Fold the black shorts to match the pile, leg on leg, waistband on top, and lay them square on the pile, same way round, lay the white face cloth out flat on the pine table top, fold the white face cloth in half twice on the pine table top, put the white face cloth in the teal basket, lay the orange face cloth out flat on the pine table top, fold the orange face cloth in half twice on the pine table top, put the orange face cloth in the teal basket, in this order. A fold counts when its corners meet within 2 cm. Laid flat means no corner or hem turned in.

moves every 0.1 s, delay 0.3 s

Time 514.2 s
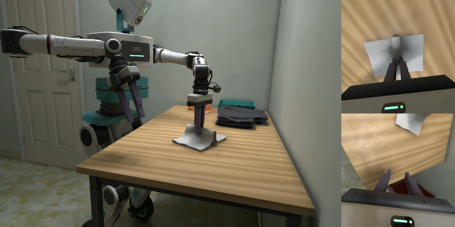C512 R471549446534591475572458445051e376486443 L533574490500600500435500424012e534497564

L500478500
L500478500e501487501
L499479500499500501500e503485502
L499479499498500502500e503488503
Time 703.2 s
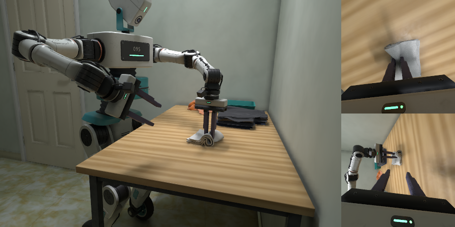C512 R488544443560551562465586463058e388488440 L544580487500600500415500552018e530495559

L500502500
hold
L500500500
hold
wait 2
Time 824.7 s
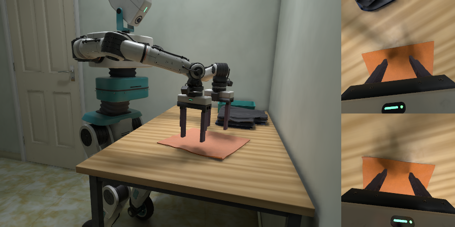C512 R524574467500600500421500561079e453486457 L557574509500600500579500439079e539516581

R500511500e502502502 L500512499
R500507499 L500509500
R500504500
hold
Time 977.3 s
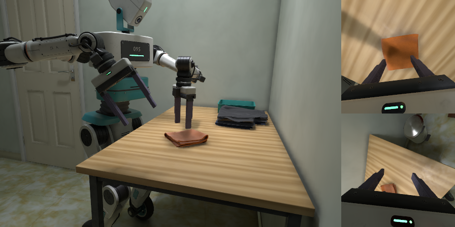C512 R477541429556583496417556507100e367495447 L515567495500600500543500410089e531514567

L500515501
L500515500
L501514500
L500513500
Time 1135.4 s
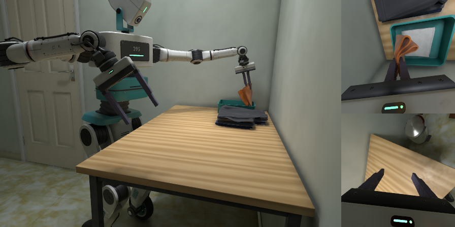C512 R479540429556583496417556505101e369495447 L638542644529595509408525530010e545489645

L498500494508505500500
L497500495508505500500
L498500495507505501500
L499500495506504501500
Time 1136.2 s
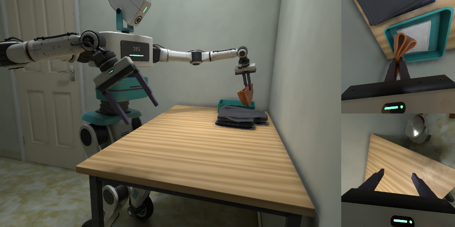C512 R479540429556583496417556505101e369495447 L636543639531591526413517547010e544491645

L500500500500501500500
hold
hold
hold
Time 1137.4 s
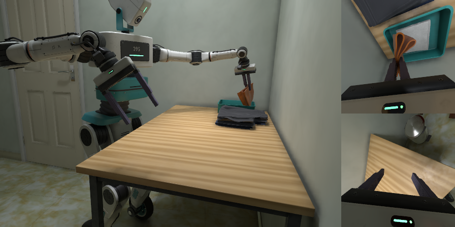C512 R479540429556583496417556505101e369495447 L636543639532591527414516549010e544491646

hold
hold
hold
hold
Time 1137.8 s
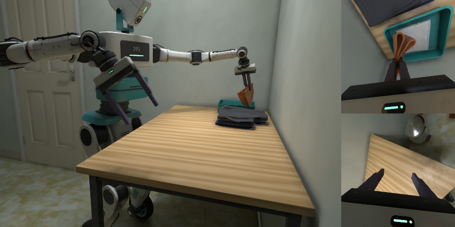C512 R479540429556583496417556505101e369495447 L636543639532591527414516549010e544491646

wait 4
L500501500
L500503499
L499505499502500501500
L499507499
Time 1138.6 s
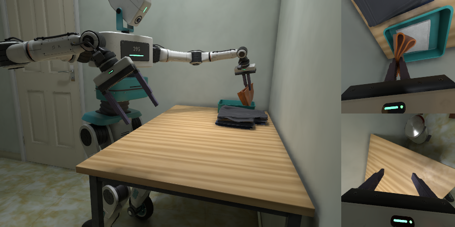C512 R479540429556583496417556505101e369495447 L636543639532591527414516549010e544491646

L498509500502501501500
L497511500
L497511501
L497510501
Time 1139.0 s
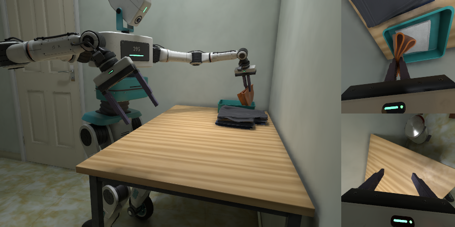C512 R479540429556583496417556505101e368495447 L636545638532590529414515549010e544492645

L496509502499501499500
L495508502
L494508504499501499500
L494508503498501498500
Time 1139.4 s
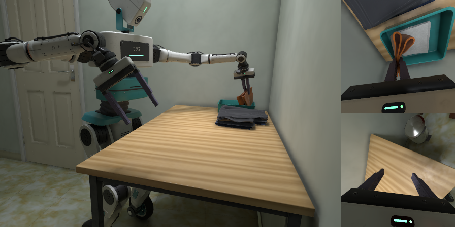C512 R479540429556583496417556505101e369495447 L635550639532590529414514549010e544493646

L493507504498501498500
L493506504
L493506505499501499500
L493505505499501499500
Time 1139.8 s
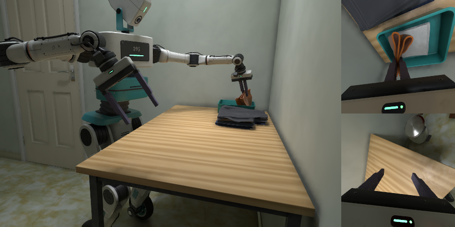C512 R479540429556583496417556505101e369495447 L632554640535590527415518550010e540494652

L493504505499501499500
L493503504499501499500
L495502503499501499500
L497501502
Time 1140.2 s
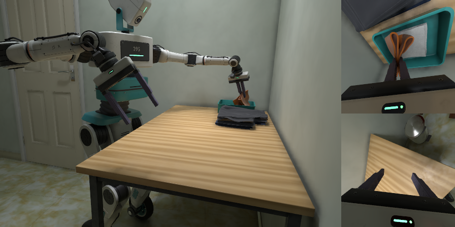C512 R479540429556583496417556505101e369495447 L629556642537590525416521550010e537494658

hold
hold
hold
hold
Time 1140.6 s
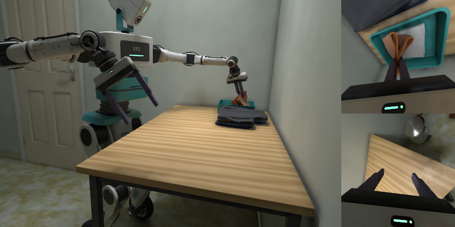C512 R479540429556583496417556505101e368495447 L627557644538590524416522550010e534493661

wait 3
L499501500500500499500
L498502501499500498500
L496504502498500498500
L495506503497500498500
L494507503496500497500
L493507504496499496500
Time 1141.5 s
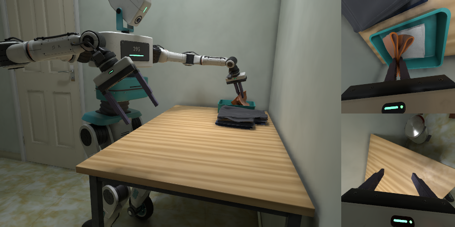C512 R479540429556583496417556505101e369495447 L626557644539589523417524550010e534493662

L493507503496499496500
L493508503495499497500
L493508504495499497500
L493508505495499496500
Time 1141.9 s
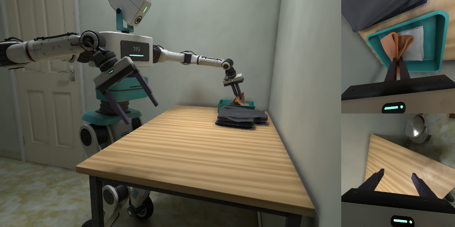C512 R479540429556583496417556505101e369495447 L624560645543588519417530547010e529491667

L494507504494499495500
L493507504493499495500
L493507504493499494500
L494507504492499493500
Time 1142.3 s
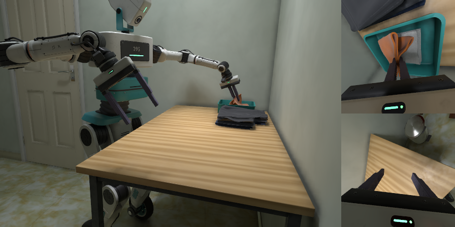C512 R479540429556583496417556505101e368495447 L621564647547587513418538543010e525488672

L495507505491499493500e487494510
L495507505491499494500
L495506505492499493500
L495506505492498493500
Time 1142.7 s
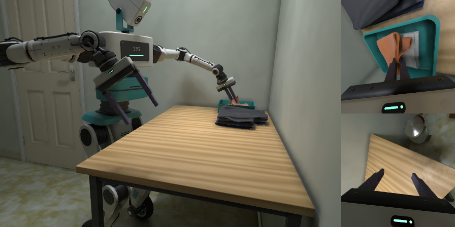C512 R479540429556583496417556505101e368495447 L618567649555584505421549537010e519484676

L496506505492498493500
L497505505492499493500
L497505505492499493500
L496505506493498493500
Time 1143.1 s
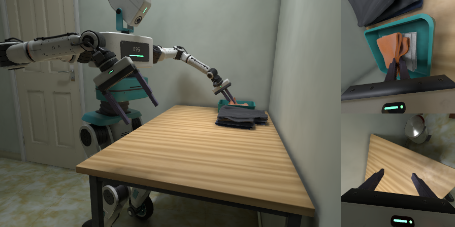C512 R479540429556583496417556505101e369495447 L616570651563578496426561528010e513482680

L497504505493498493500
L498503503494499494500
L498502502496499496500
L499502501497499498500
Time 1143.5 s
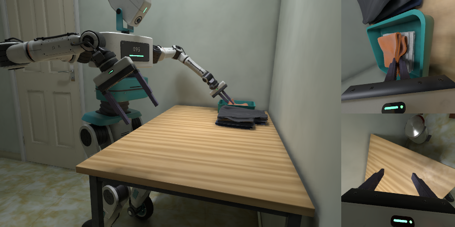C512 R479540429556583496417556505101e369495447 L614572654570570489432571520010e510481681

L500501501
L500500501499500499500
hold
hold
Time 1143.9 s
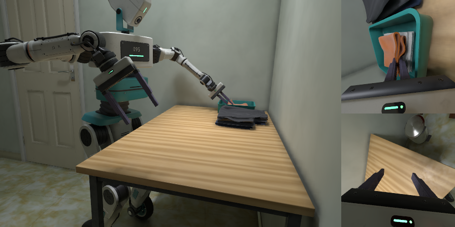C512 R479540429556583496417556505101e369495447 L614573654574566486435575515010e507484683

hold
L500500500500500500510
L500500500500500500504
hold
hold
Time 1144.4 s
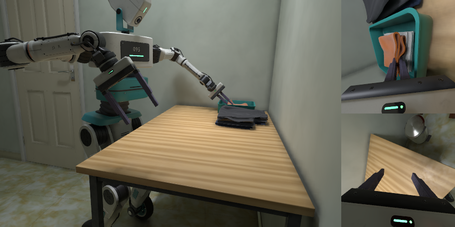C512 R479540429556583496417556505101e369495447 L614573654574566486436575514010e506484683

L501499500
L501499500500500500507
L501498500500500500509
L502498500
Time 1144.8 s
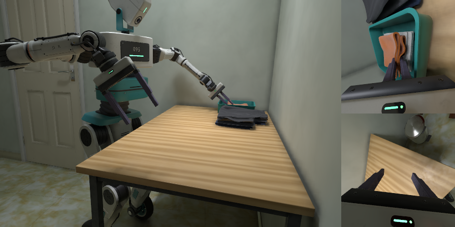C512 R479540429556583496417556505101e369495447 L614573654574566486436575515015e507484683

L503497500
hold
L501499500
L499498500500500501500
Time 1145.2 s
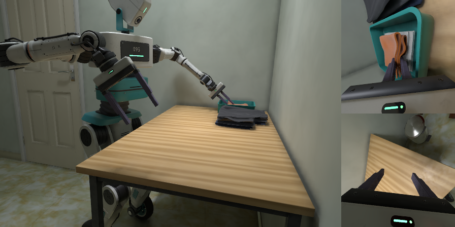C512 R479540429556583496417556505101e369495447 L614573654574566486436575514024e507484683

L496498501501500503500
L492498503502499506500
L490498503501500507500
L489498503501500508500
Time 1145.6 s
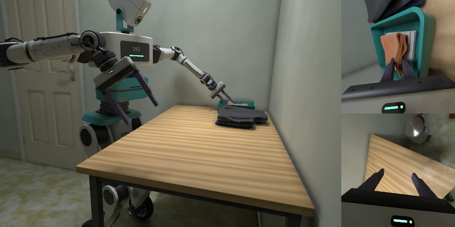C512 R479540429556583496417556505101e369495447 L614572655573567486435575515024e507483683

L490497502501500507500
L490496501501500507500
L490495502501500506500
L490495502501500506500
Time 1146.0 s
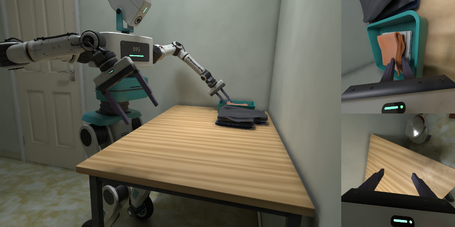C512 R479540429556583495417556505101e369496447 L610571656566574488427567516024e509474681

L492493502501500505500
L493492500501500504500
L495491500501500503500
L496489500
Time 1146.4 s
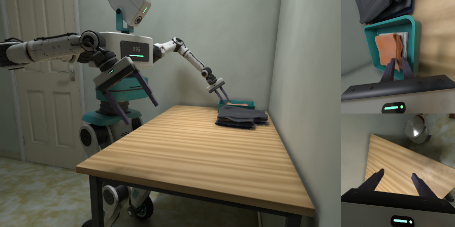C512 R479540429556583495417556505101e369496447 L606568657559580489422560517024e510467679

L497490499501500501500
L498490499501500501500
L498490499
L498489498500500501500
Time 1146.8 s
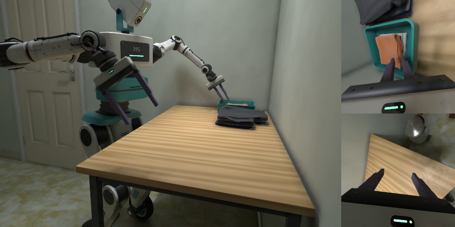C512 R479540429556583496417556505101e369496447 L604564657556582491420557518024e508464679

L498489499501500502500
L499491499
L500494499e500495498
hold
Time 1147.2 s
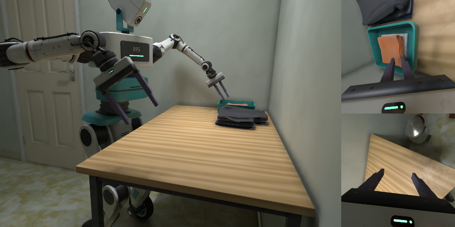C512 R479540429556583496417556505101e369496447 L603559656555583491419555518024e506462679

L500499500
hold
hold
L502500501500499500500
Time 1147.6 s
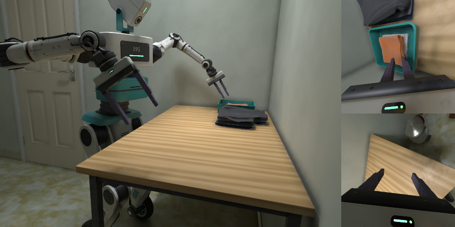C512 R479540429556583496417556505101e369495447 L603557656554584492418555519024e506460679

L504501502500497499500
L506503503500494499500
L507504504499493499500
L510504505499491498500
L511504505499489498500
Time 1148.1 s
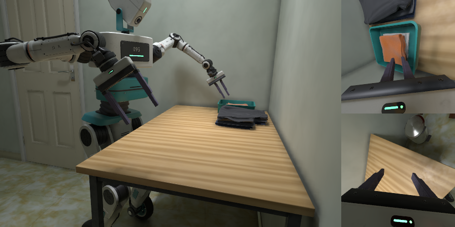C512 R479540429556583496417556505101e369495447 L604557657555583494418555516024e506460678

L511504506500489498500
L511504507500489498500
L511505507499489498500
L512505506499489498500
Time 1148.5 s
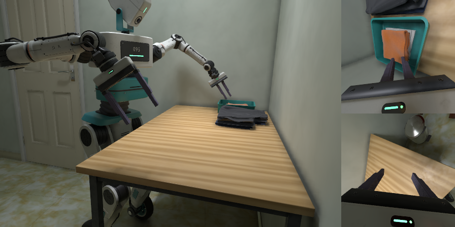C512 R479540429556583496417556505101e369495447 L608559659557582501418557503024e509462677

L512504506500489498500
L511504506500489498500
L510504505500490498500
L508504504500492498500
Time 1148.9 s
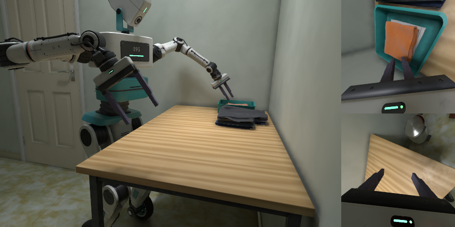C512 R479540429556583496417556505101e369495447 L613561661559580509420559489024e513467677

L507502504499494499500
L504501502499496499500
L502501501
hold
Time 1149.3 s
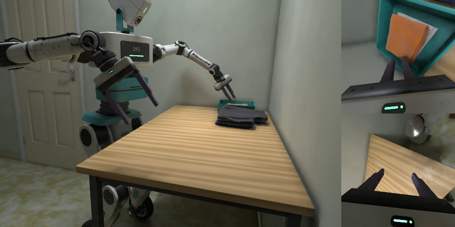C512 R479540429556583496417556505101e369495447 L617563664559579517424561478024e516473677

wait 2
L500501500
L500502500
L500504500
L500505501
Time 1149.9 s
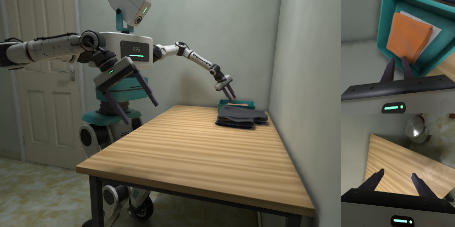C512 R479540429556583496417556505101e369495447 L618563664559579518425562476024e517475676

L500505501
L500505500
L501505500
L501505500
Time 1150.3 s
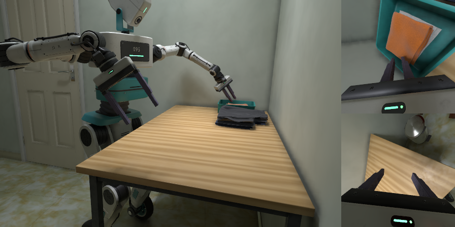C512 R479540429556583496417556505101e369495447 L618565664559579518425562476024e517475676

L500505500
L500505500
L500505500
L499505499
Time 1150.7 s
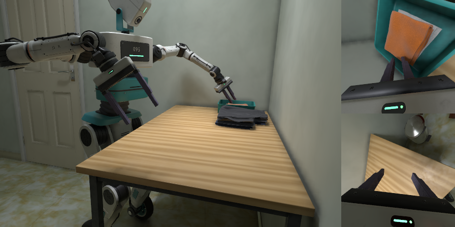C512 R479540429556583496417556505101e369495447 L619567664559579518425562476024e518477676

L497503499
L496502498
L496501498
L495500498
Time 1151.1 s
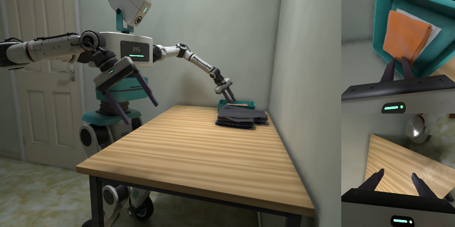C512 R479540429556583496417556505101e369495447 L618569664559579518425562476024e518478676

L496500499
L497500499
hold
hold
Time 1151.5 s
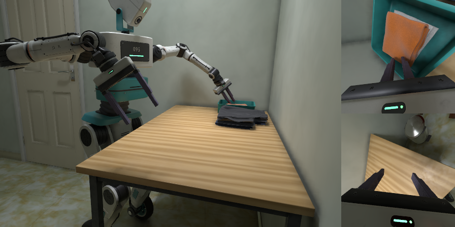C512 R479540429556583496417556505101e369495447 L617570663559579518425562476024e518477676

hold
L502500501
L504500502
L505500503
L506500504
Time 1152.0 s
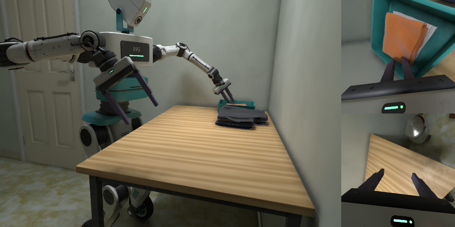C512 R479540429556583496417556505101e369495447 L616569663559579518425562476024e518476676

L505498503
L503495502
L502494501
L501494500
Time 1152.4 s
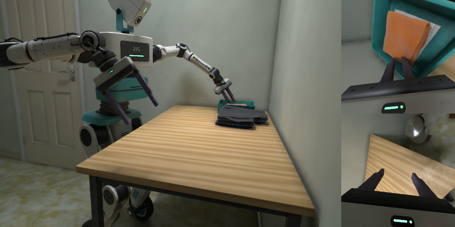C512 R479540429556583496417556505101e369495447 L618569664559579518425562476024e518477676

L501492499500497501500
L500490497499493502500
L498488496499489503500
L497487495498486504500
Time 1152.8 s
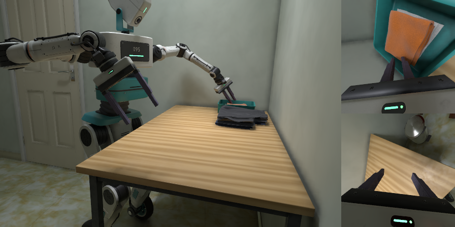C512 R479540429556583496417556505101e369495447 L619567665559579518425562476024e518477676

L496490493498485504500
L496496492498485504500
L496499491497485503500
L496500491497485503500
